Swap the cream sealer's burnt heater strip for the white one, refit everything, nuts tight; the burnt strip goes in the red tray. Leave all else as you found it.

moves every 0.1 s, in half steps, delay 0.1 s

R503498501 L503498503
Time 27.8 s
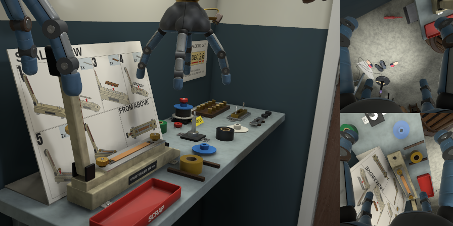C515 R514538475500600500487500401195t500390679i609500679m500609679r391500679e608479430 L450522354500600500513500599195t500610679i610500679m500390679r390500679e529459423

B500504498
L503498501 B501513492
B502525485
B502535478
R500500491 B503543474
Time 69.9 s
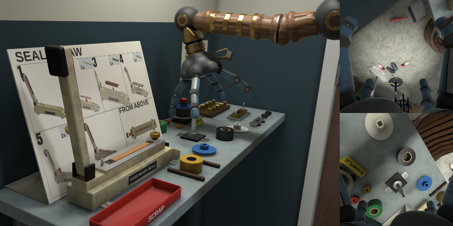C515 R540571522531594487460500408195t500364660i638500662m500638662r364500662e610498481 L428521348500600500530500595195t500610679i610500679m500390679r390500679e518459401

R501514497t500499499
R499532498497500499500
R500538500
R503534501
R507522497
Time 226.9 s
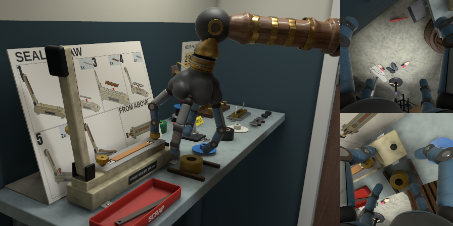C515 R517575460480598505594520474116t500429679i565500679m500564679r435500679e634500458 L428521348500600500530500595195t500610679i610500679m500390679r390500679e518458401

R502498446t500505500
R474496452t500504500
R453494464
R452494500
R466498531t500487502
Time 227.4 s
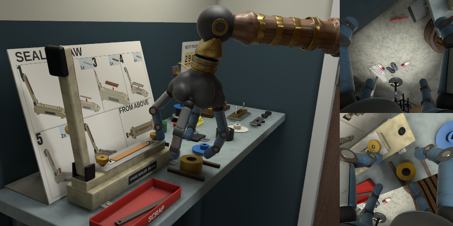C515 R514575450480598506594521473099t500446677i565500679m500564679r435500679e633500458 L428521347500600500530500595195t500610679i610500679m500390679r390500679e517458401

R493502558t500485502
R522504573t500484501
R548504544
R552500503t500501500
R528498465t500505500
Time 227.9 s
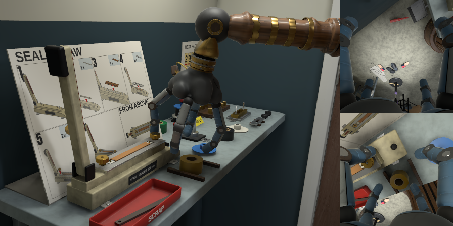C515 R517575460480598505594520474116t500429679i565500679m500564679r435500679e634500458 L428521348500600500530500595195t500610679i610500679m500390679r390500679e518458401

R500498447t500506500
R474496452
R454494466
R454494501t500494501
R464496532t500487502
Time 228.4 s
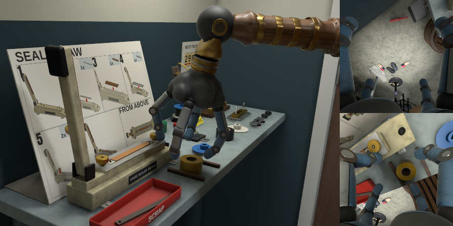C515 R514575450480598506594520473099t500446677i565500679m500564679r435500679e633500458 L428521347500600500530500595195t500610679i610500679m500390679r390500679e517458401

R491500559t500485502
R522504573t500483502
R547506547t500496500
R552502503t500501500
R531498466t500505500
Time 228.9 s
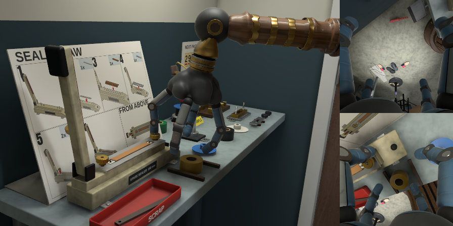C515 R516575460480598505594520474116t500429679i565500679m500564679r435500679e634500458 L428521348500600500530500595195t500610679i610500679m500390679r390500679e518458401

R508498448t500506500
R497498464
Rt500501500
hold
Rt500499500
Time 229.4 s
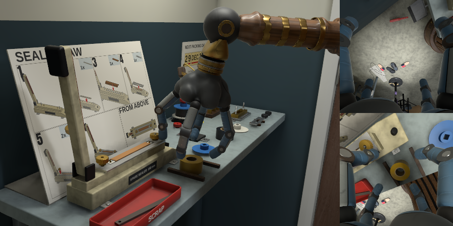C515 R519575453480598506594521473108t500437679i565500679m500564679r435500679e637500459 L428522347500600500530500595195t500610679i610500679m500390679r390500679e517458401

R504498498t500497500
R515496489
R519492474t500497500
R498494451t500499500
R469498431
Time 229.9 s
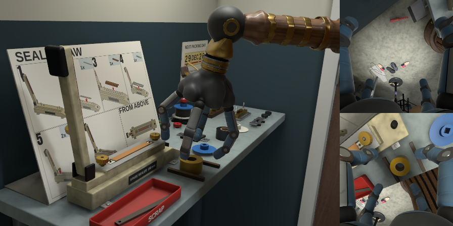C515 R521574449480598506594521473110t500435679i565500679m500564679r435500679e639500459 L428521347500600500530500595195t500610679i610500679m500390679r390500679e517458401

R455500424
R454498422
R455498424
R457498423
R458498425
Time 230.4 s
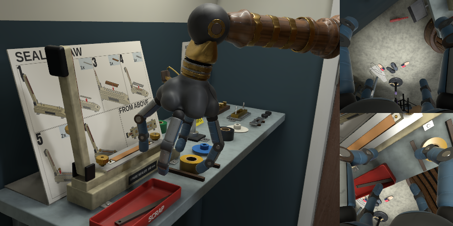C515 R508575427480598506594521473110t500435679i565500679m500564679r435500679e623501456 L428522347500600500530500595195t500610679i610500679m500390679r390500679e517458401

R458498431
R460498450
R461500471
R467502475
R473502473
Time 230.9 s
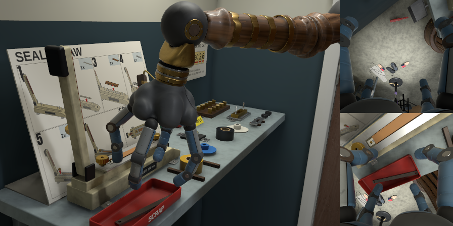C515 R496575413480598506594521473110t500435679i565500679m500564679r435500679e606500452 L428522347500600500530500595195t500610679i610500679m500390679r390500679e518458401

R467500475
R457498482
R457498506t500492502
R465498535t500488502
R494496560t500487502
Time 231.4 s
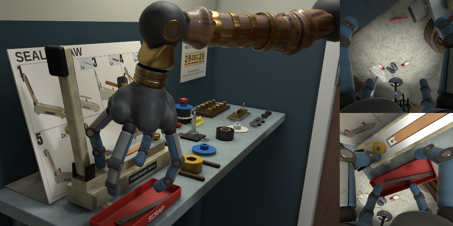C515 R487575408480598506595521475103t500442678i565500679m500564679r435500679e595498450 L428522347500600500530500595195t500610679i610500679m500390679r390500679e518458401

R523494571t500490501
R548494540
R551496501t500502500
R531502466t500505499
R502506446
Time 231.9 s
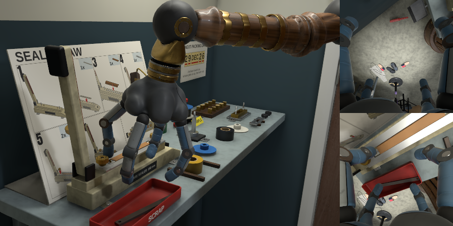C515 R494574417480598505594521473114t500431679i564500679m500564679r435500679e604500453 L429521348500600500530500595195t500610679i610500679m500390679r390500679e518458401

R472504453t500503500
R455502468
R455500503t500492502
R467500534t500487502
R496496559t500487502
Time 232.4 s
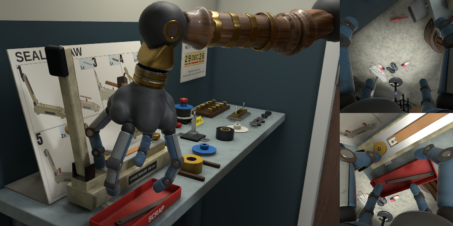C515 R486575408480598506594521474103t500442678i564500679m500564679r435500679e595498450 L428522346500600500530500595195t500610679i610500679m500390679r390500679e517458401

R525492570t500491501
R547492540t500499500
R548496500t500503500
R528502465t500505499
R502506446
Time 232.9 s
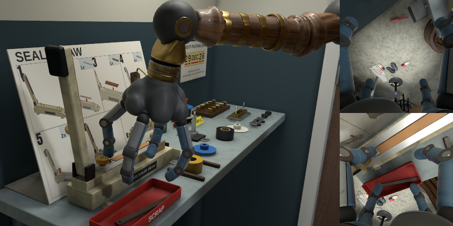C515 R494574417480598505594521473114t500431680i564500679m500564679r435500679e604500453 L429521348500600500530500595195t500610679i610500679m500390679r390500679e518458401

R475504454t500503499
R457504467
R454500501t500493501
R465498533t500487503
R494494560t500486503
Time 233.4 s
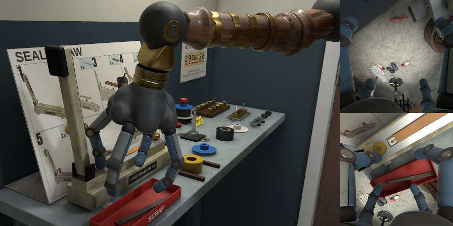C515 R486575408480598506594521474101t500443677i564500679m500564679r435500679e595498450 L428522346500600500530500595195t500610679i610500679m500390679r390500679e517458401

R524492573t500488502
R548494540
R549496502t500502500
R528502465t500505499
R502506446t500506499
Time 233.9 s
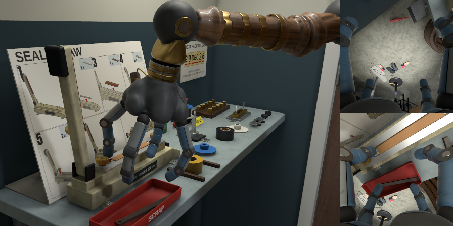C515 R494574417480598505594521473115t500430680i564500679m500564679r435500679e604500453 L429521348500600500530500595195t500610679i610500679m500390679r390500679e518458401

R474504452
R456504465
R453500503t500493501
R465498535t500487502
R496494559t500486502
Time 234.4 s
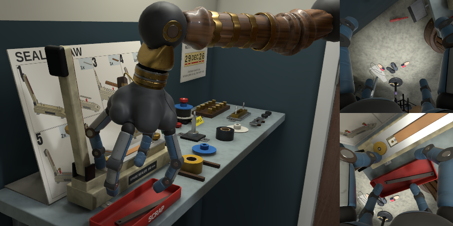C515 R486575408480598506594521474102t500443678i564500679m500564679r435500679e595498450 L428522346500600500530500595195t500610679i610500679m500390679r390500679e517458401

R526492572t500489501
R547494540t500498500
R548496500t500502500
R528502465t500505500
R502506446t500505499
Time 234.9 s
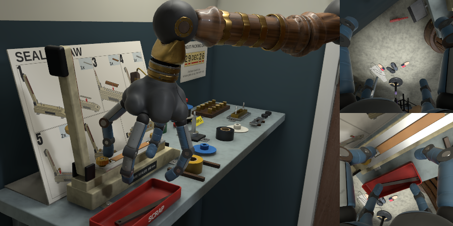C515 R494574417480598505594521473114t500430679i564500679m500564679r435500679e604500453 L429521348500600500530500595195t500610679i610500679m500390679r390500679e518458401

R475504454
R456504465t500497501
R452500502t500493502
R465498533t500487503
R494496560t500486502
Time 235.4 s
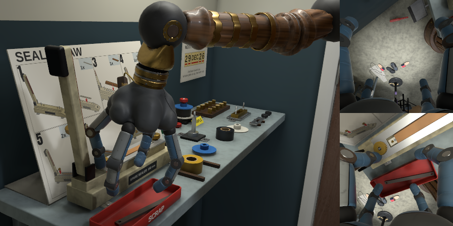C515 R486575408480598506594521474102t500443678i564500679m500564679r435500679e595498450 L428522346500600500530500595195t500610679i610500679m500390679r390500679e517458401

R526492572t500489501
R547492540t500498500
R548496500t500502500
R531502466t500505499
R510506454t500505499
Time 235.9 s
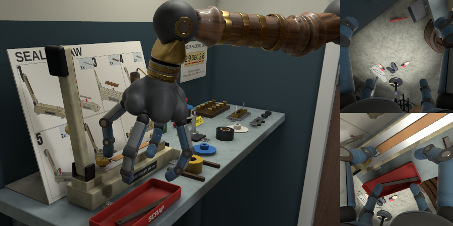C515 R494574417480598505594521473114t500431680i564500679m500564679r435500679e604500453 L429521348500600500530500595195t500610679i610500679m500390679r390500679e518458401

R508502483
R514502516t500499500
R501500526
R485498507
R489500485
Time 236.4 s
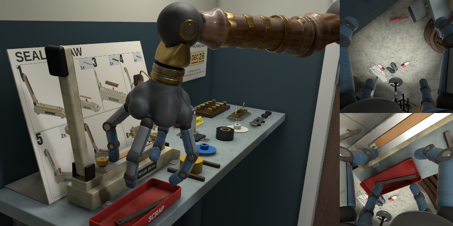C515 R494575415480598506594521473110t500435678i564500679m500564679r435500679e605500453 L428522347500600500530500595195t500610679i610500679m500390679r390500679e517458401

R497502469
R490502458t500498501
R478502461t500495502
R499500483t500493502
R524498500t500490502
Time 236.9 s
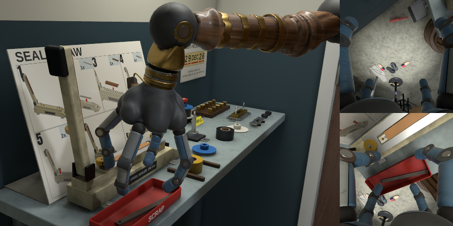C515 R492576408480598506594521473104t500441678i564500679m500564679r435500679e599499451 L428521347500600500530500595195t500610679i610500679m500390679r390500679e518458401

R525498506t500492501
hold
Rt500501499
Rt500503499
R502498504t500503499
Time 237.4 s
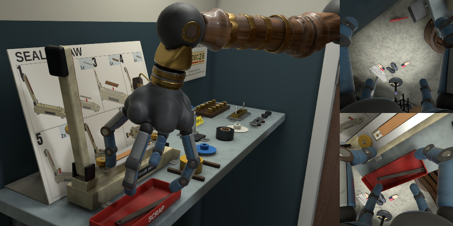C515 R495575409480598506594521473112t500433679i564500679m500564679r435500679e602500452 L428521347500600500530500595195t500610679i610500679m500390679r390500679e518458401

R508496527
R510496546t500501500
R496496535
R482498508
R486500484
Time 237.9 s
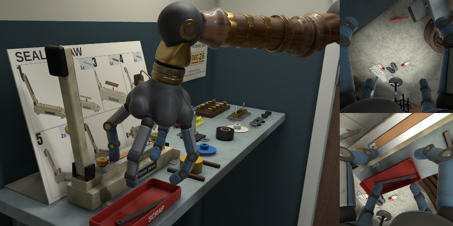C515 R494575415480598505594521473110t500435679i564500679m500564679r435500679e605500453 L428521347500600500530500595195t500610679i610500679m500390679r390500679e518458401

R497504469
R490502458
R481500458t500496501
R498498481t500493501
R522498499t500490501
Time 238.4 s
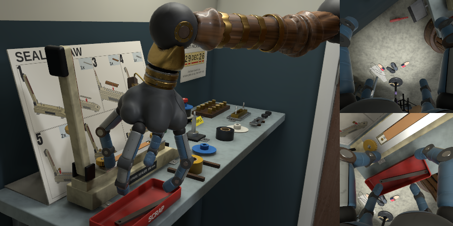C515 R492576408480598506594521472103t500441678i564500679m500564679r435500679e599499451 L428521347500600500530500595195t500610679i610500679m500390679r390500679e518458401

R524498505t500492501
Rt500497500
Rt500501500
Rt500503500
R505498502
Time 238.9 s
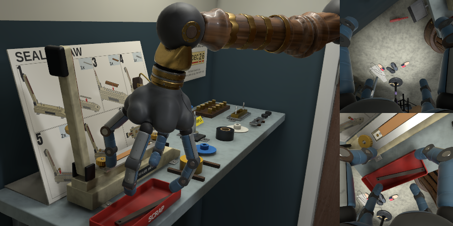C515 R495575409480598506594521473112t500433679i564500679m500564679r435500679e602500452 L428521347500600500530500595195t500610679i610500679m500390679r390500679e518458401

R519494513
R535492530
R546494554
R551498574
R552500582
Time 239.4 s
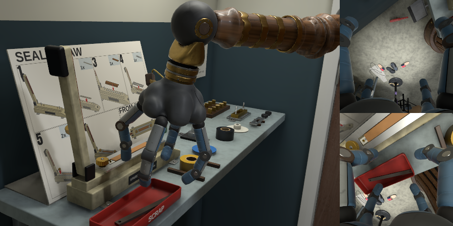C515 R503574417480598505594521473110t500435679i564500679m500564679r435500679e611501454 L428522347500600500530500595195t500610679i610500679m500390679r390500679e518458401

R548500584
R548500582
R547500580
R549500579
R545500576
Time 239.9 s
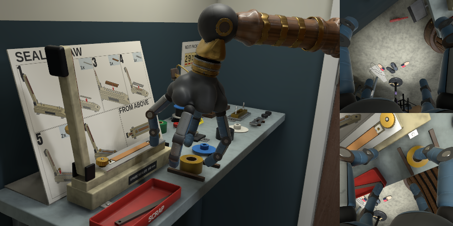C515 R516574440480598505594521473110t500435679i564500679m500564679r435500679e631501456 L428521347500600500530500595195t500610679i610500679m500390679r390500679e517458401

R530502563
R510504546
R491504524
R477502504
R466498487
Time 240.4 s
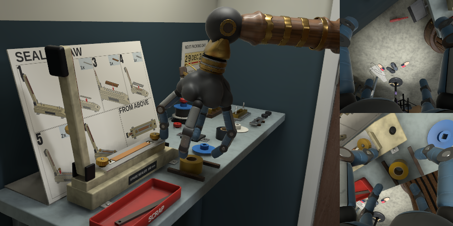C515 R519575453480598505594521473109t500436679i564500679m500564679r435500679e638500457 L428521347500600500530500595195t500610679i610500679m500390679r390500679e517458401

R457492482
R455494503t500491501
R464496532t500485502
R491498559t500481502
R516502574t500475504
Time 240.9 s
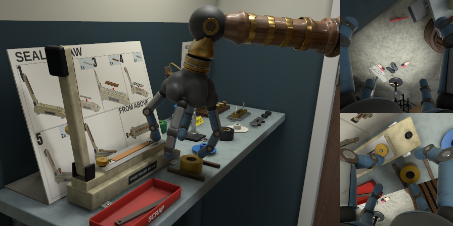C515 R511575451481598504595520477092t500453675i564500679m500564679r435500679e629501457 L428522346500600500530500595195t500610679i610500679m500390679r390500679e518458401

R535502568t500471504
R544502555t500469503
R530502528t500473502
R504498480t500473501
R502484466t500480500
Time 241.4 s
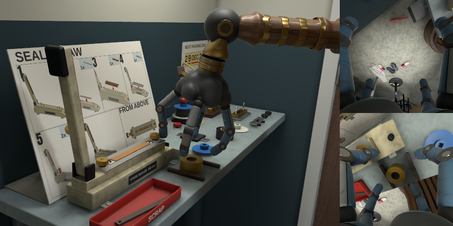C515 R520576457480598505595521476113t500432679i564500679m500564679r435500679e638500457 L428521349500600500530500595195t500610679i610500679m500390679r390500679e518458402

R507470471t500492500i497500500m500497500r503500500
R495466480498502496500t500506500i492500500m500492500r509500500
R480472489496502491500t500509500i488500500m500488500r512500500
R468476506497504488500t500511500i488500500m500488500r512500500
R461476515497504488500t500511500i488500500m500488500r513500500
